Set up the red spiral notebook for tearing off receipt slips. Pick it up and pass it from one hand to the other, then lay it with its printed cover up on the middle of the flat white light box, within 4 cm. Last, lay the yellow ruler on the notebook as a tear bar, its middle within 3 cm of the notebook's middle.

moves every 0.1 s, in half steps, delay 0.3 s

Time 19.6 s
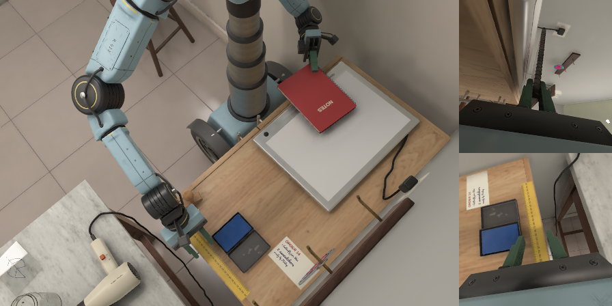C568 R461754279538582457426500433044e404684364 L548753417499501400500400499013e506708514

R500522500 L500508500
R500534500 L500514500498498499500
R500538500 L500518500
R500534500 L500516500
R500526500 L502510501
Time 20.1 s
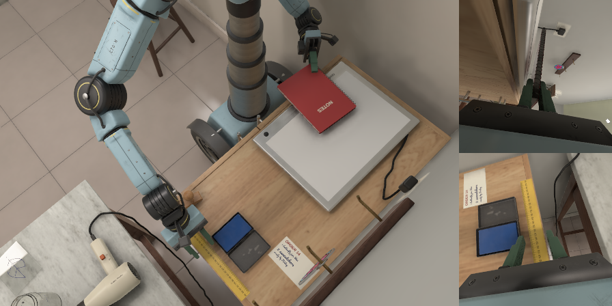C568 R461757279538582457426499433044e405686364 L548755417499501400500400499013e506709513

R500516500 L502504501
R500510500502500501500
hold
R500510500502500501460 L500498497499500502513
R500510500499500502460
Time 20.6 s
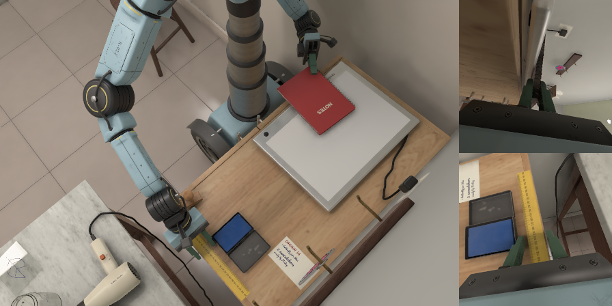C568 R461763279539582457426500433044e409689364 L548758418500501400499400499013e507710512

R500510500499500502463
hold
R498508499 L499502502
R497502500 L492502509
R497490500 L482502522500500500540
R494470501 L470498540500500500540
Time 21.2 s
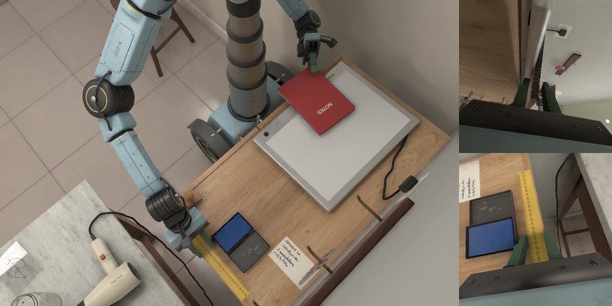C568 R461763279539581457426500433034e409689364 L548758418500500400500400500026e507710512

R495450503 L460492550498500499540
R497442507e470472502 L460478537497504497540
R496440505 L467464515495508496538
R498440506 L476460501495508496500
R500440510500498500500 L481460495493508497500
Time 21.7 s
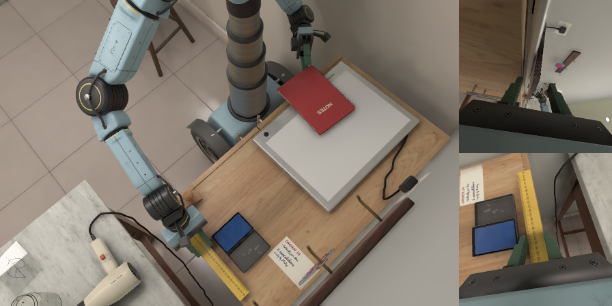C568 R460755280538582457426499433033e403684365 L540757427499499400500400501066e501704518

R511444519500494500500 L482462491493508497500
R523450529501492498500 L486464486495506496500
R538464539501488498500 L498476470502502494500e506502505
R549480547500482500500 L512490453506498492500e515512497
R555494552500480500500 L521496442509494492500e514518483
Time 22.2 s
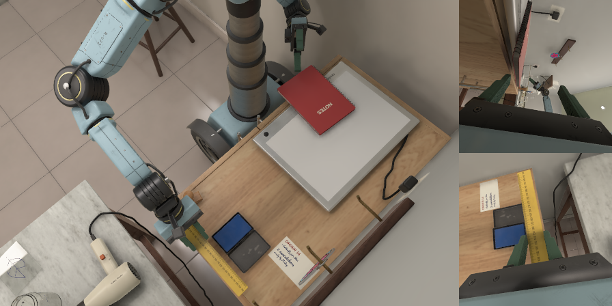C568 R461739284539582458428499431033e396674365 L534746426492494400496400506096e499701521

R560500553500480500500 L522498438511494493500
R560502553501482498500 L521498440511494493500
R560502553501482498500 L522500441511494493500
R560502553501480498500 L522500441511494493500
R558502552500480500500 L522500441511494493500
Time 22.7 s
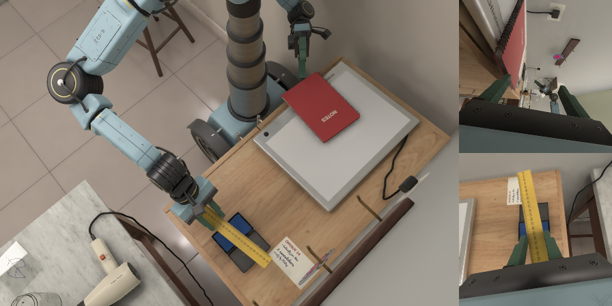C568 R476736298546582465440499420033e396675365 L538744412495502400489401499096e502705517

R552502547500482500500 L521500442511494493500
R544502541501486498500 L520500444511494493500
R530502530501490498500 L517500454508496496500
R519500518500494500500 L511500468505496497500
R509500508500496500500 L505500484
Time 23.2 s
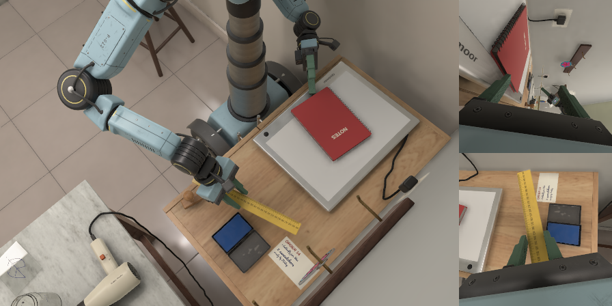C568 R491736312551582474455500411033e400680364 L544744396501513401483402488096e507711508

hold
hold
hold
hold
hold
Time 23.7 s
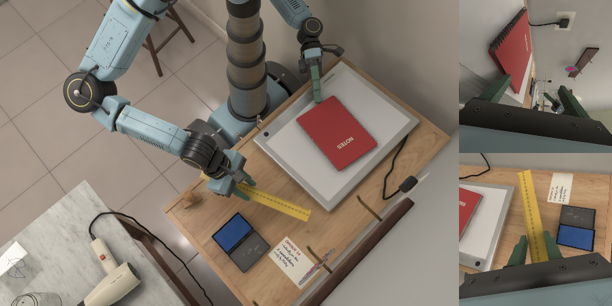C568 R494737315553582477459501409033e401681364 L546744390503516401481403484096e508712504

L500502500
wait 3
R511500509500496500500 L500494503501502496500
R525502520500490500500 L498488506500502490500
R545504534500482500500 L495476509501502483500
R562506548503476500500 L494466513502504476500
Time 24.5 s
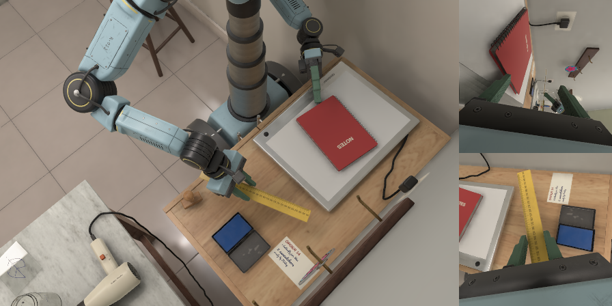C568 R494737315553582477459501409033e401681364 L546744390503516401481403484096e508712504

R577506557503470500500 L495464516503504471500
R585506564501466498500 L498468519505504468500
R585508566501466498500 L501476521509502466500
R584508565501466498500 L501484524511502468500
R584508565500466500500 L503490525512502469500e489486520
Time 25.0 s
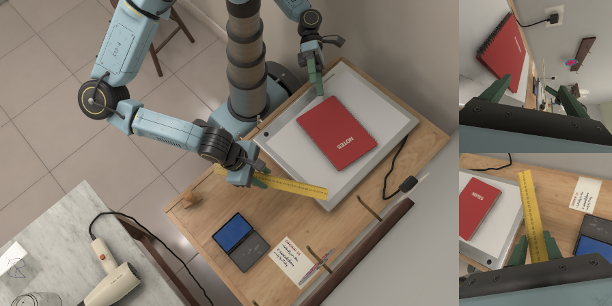C568 R510738327556582489480501402033e412690361 L545736393503517402460410483096e506710510

R585508566502466501500 L505494525515502469500e489488520
R584506565503466500500 L505494525515502469500e494488521
R582506564503466500500 L504492524515504471500e492488519
R582506564500466500500 L504494524514504473500e487488513
R581508565500466500500 L504496521512504476500e487488510
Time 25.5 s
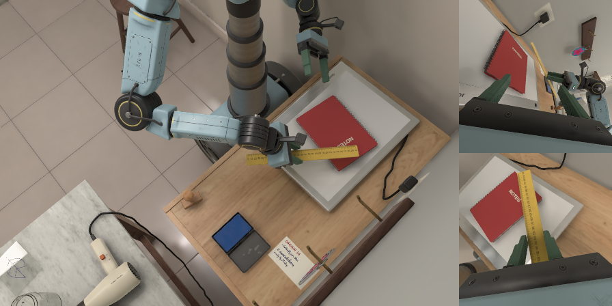C568 R532740343557582507509502400033e428697360 L546733399507526404437427475096e502706514

R575516560503470500500 L503496515508504483500e495492509
R564526552503474500500 L501496508506502489500e505498509
R542540534500482500500
R522546518500490500500
R508540506 L500500500
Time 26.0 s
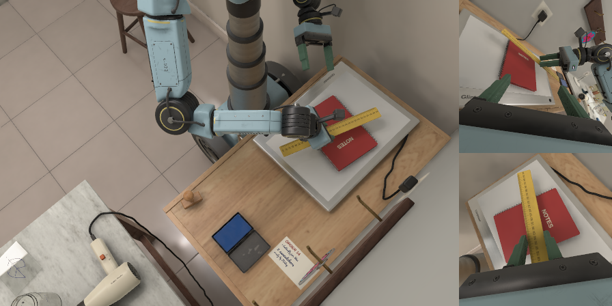C568 R554743361551582526540504408033e452702360 L547731405511535407421447470096e500703518

R502530501500500500512
R499516502
hold
R498500499
hold
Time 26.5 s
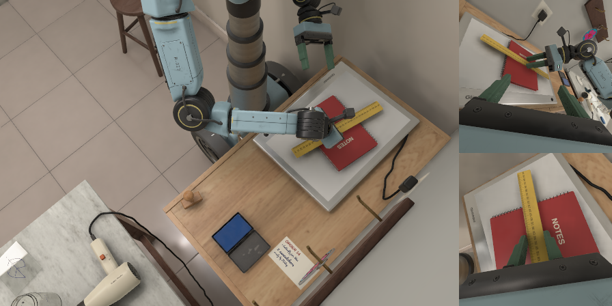C568 R560753366548582531549504413036e460704363 L547731406512536408419449470096e501703519

hold
R500486500
R498470499500500500540
R494444495500500500540
R486424491500500500540e487486481
R479416488500500500540
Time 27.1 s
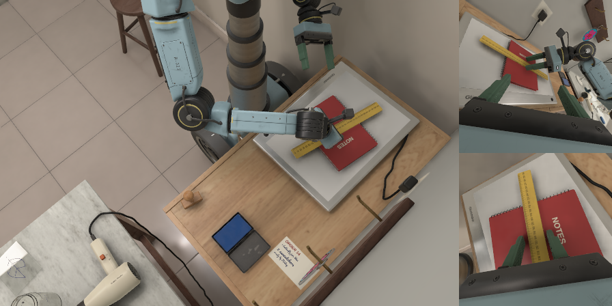C568 R560753366548582531548504413045e460704363 L547731406512536408419449470096e501703519

R476420485500500500529
R482438488
R488462493
R494484498
hold
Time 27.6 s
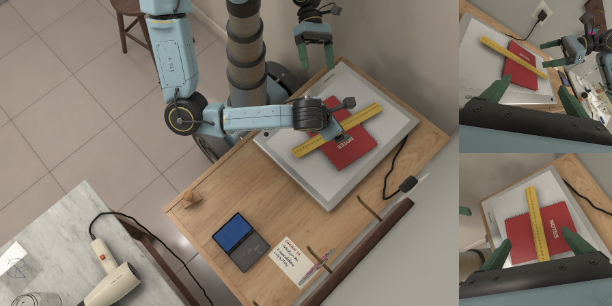C568 R555731363549582530548503412110e455699356 L547731406512536408419449470096e501703519

R500500500
hold
hold
hold
hold
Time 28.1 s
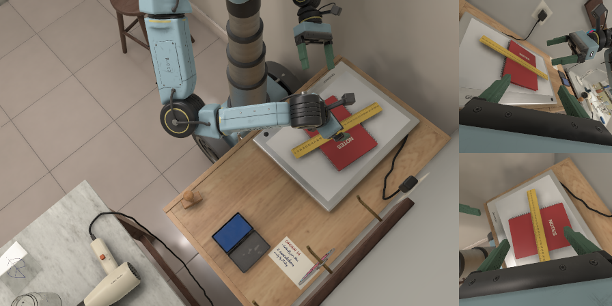C568 R554728363548582530548504413110e454698355 L547731406512536408419449470096e501703519

hold
hold
hold
hold
hold
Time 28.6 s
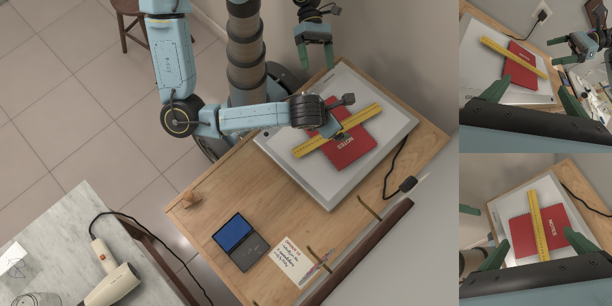C568 R554728363548582530548504413110e454698355 L547731406512536408419449470096e501703519

done
